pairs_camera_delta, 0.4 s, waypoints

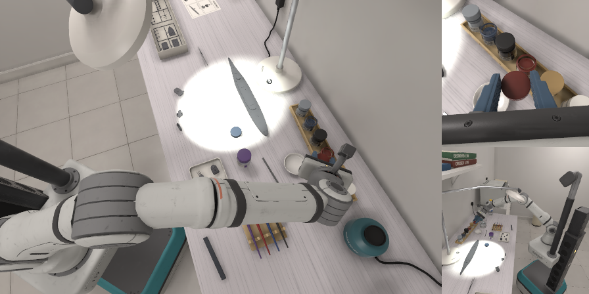R 284 33 641, 35 -33 87, 90 36 -23, 38. Camera 718, -6 -42 -91

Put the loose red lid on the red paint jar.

position x=+15 y=+10 z=+2 rotation rx=+0.8 ry=+2.0 rz=+3.6 grip=-10
